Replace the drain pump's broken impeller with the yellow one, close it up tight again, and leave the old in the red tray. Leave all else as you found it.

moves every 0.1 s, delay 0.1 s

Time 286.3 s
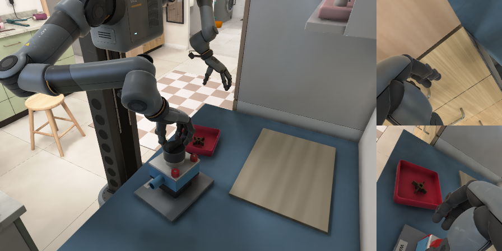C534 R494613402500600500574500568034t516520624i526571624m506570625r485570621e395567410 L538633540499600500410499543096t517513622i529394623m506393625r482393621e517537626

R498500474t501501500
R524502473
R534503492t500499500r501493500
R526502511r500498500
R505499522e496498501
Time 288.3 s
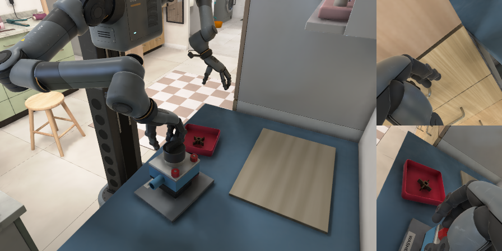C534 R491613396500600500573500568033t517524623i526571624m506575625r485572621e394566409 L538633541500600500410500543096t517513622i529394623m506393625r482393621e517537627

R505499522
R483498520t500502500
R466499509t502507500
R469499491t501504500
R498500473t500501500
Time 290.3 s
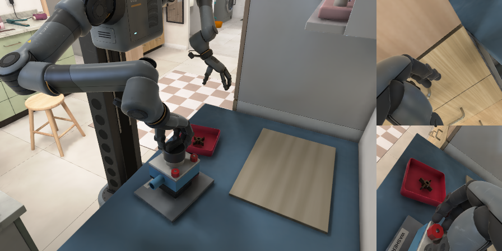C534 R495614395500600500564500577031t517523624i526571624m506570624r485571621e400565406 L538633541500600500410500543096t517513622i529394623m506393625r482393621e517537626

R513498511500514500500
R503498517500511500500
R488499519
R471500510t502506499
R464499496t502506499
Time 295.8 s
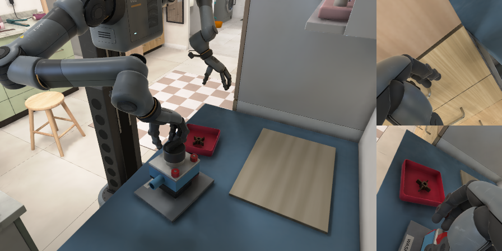C534 R490613398500600500574500568031t517523624i526570625m506571625r485571621e391562409 L538633541500600500410500543096t517513622i529394623m506393625r482393621e517537626

R515503489499493500500m500492498
R512504501500487501500m500491498
R507502504500490500500
R503500502500496500500m500500501
R500499502m500501500
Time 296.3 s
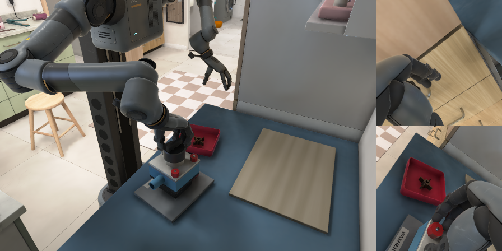C534 R495614395500600500564500577030t517523624i526570625m506569624r485571621e400563405 L538633540499600500410499543096t517513622i529394623m506393625r482393621e517537626

Rt499500500m500501500
R500500500500499500500t499502500i500497500m500497500r500498500
R500500500500496500500t500505500i500495500m500496500r500495500
R500500500500493500500t500505500i500495500m500495500
Rt500505500i499495500m500495500r500496500
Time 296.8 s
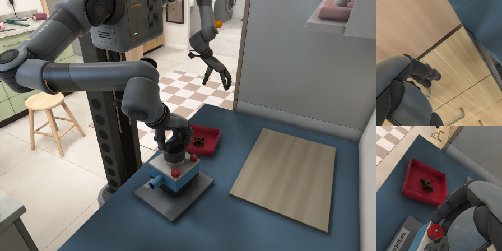C534 R494614395499600500560500580025t517526624i525567625m506567624r486568621e401563404 L538633540500600500410500543096t517513622i529394623m506393625r482393621e517537626

R501500500t500504500i500500499m500495500r500496500
Rt499505500m500499500r500496500
Rt499505500i500501500m500501500r500496500
Rt499505500r500496500
Rt499506500i500501501r500496500
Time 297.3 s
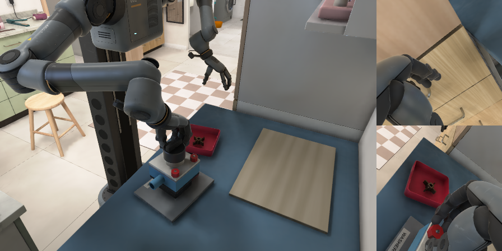C534 R494614395500600500558500581019t518530624i525567624m506564625r486563621e401563404 L538633540500600500410500543096t517513622i529394623m506393625r482393621e517537626

R500500500500505500500t499506500i500501500r500495500
R500500500500510500500t499502500i500498500m500499500r500498500
R500500500500513500500t501513495i499491498m500496499r500501500
R500501501500513500500t503525489i499484495m500492497
R500500500500513500500t502522491i499487496m500494498
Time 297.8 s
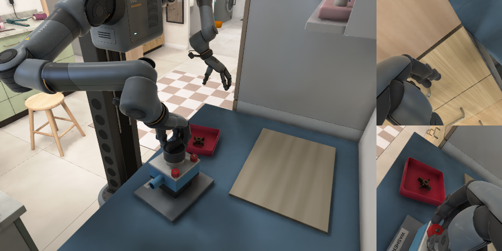C534 R494614395500600500568500573014t517535624i525567625m506564625r486558621e398563405 L538633540500600500410500543096t517513622i529394623m506393625r482393621e517537626

R501500500500512500500t503522491i499486496m500494498
R501500500500508500500t505523490m500494497
Rt506526488i499484495m500493497
Rt507530486i499482494m500492497r500495498
Rt507532484i498480493m500491496
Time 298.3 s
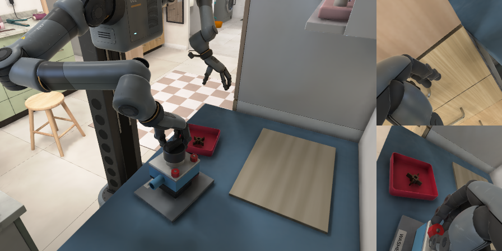C534 R494614395500600500579500561011t515537623i525566625m506563624r486560621e394563408 L538633540500600500410500543096t517513622i529394623m506393625r482393621e517537626

Rt506525489i499485495m500493497r500496499
R501499500t502509497i500495499m500498499r500499500
Rt500499500i500501500m500501500r500502500
R501499499t500499500i500502500m500502500r500503500
Rt500499500i500502500m500502500r500503500
Rt500499500i500502500m500503500r500503500
R500499500t500493500i500505500m500506500r499507500
R500494501t501488500i501506500r499508500
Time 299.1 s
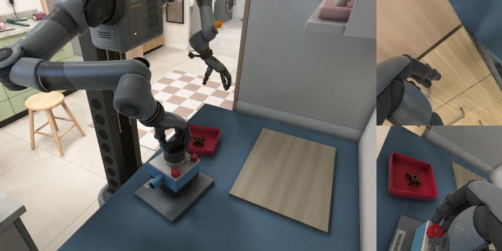C534 R494614395500600500579500561017t515533623i525569625m506565624r486563621e394563407 L538633540500600500410500543096t517513622i529394623m506393625r482393621e517537627

R500488501t502491500i500503500
R500477500i500499500
R499467501i500497500e498486496
R494458507
R488455513
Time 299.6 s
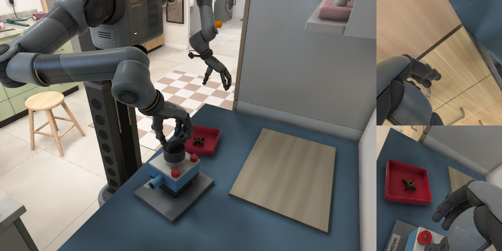C534 R494604395500600500579500561031t517523623i526572625m506571624r485571621e394559406 L538633540500600500410500543096t517513622i529394623m506393625r482393621e517537627

R477467524
R470481532
R473491529
R481496519
R491499509
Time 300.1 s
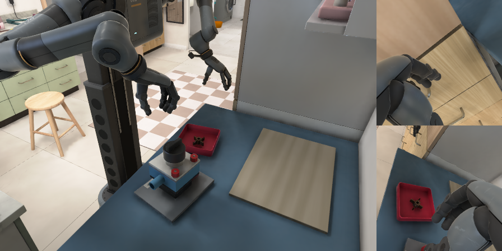C534 R483589407500600500579500561031t517523623i526571625m506571624r485571621e382558414 L538633541499600500410500543096t517513622i529394623m506393625r482393621e517537626

hold
hold
hold
hold
hold
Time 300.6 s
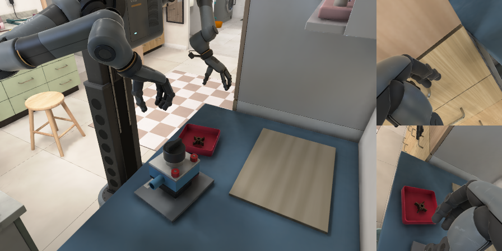C534 R481589410500600500579500561031t517523623i526571625m506571624r485571621e380559416 L538633540499600500410499543096t517513622i529394623m506393625r482393621e517537626

R500500501
R499499501
hold
hold
hold
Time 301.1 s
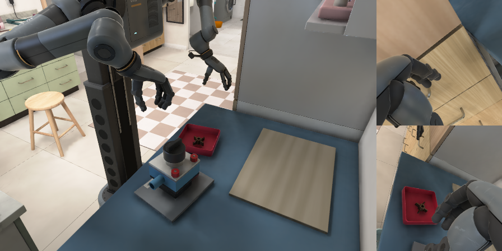C534 R480589410499600500579500561031t517523623i526571625m506571624r485571621e380559416 L538633540500600500410499543096t517513622i529394623m506393625r482393621e517537626

hold
hold
hold
hold
hold
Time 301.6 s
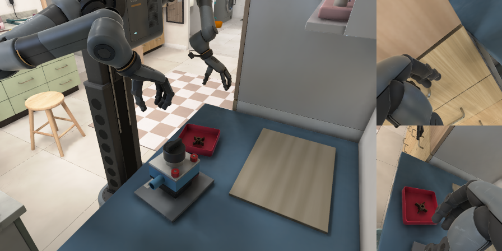C534 R480589410500600500579500561031t517523623i526571625m506571624r485571621e380559416 L538633540500600500410500543096t517513622i529394623m506393625r482393621e517537626

hold
hold
hold
hold
hold
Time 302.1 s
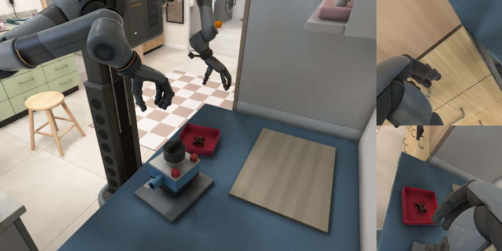C534 R480589410500600500579500561031t517523623i526571625m506571624r485571621e380559416 L538633540500600500410500543096t517513622i529394623m506393625r482393621e517537626

done
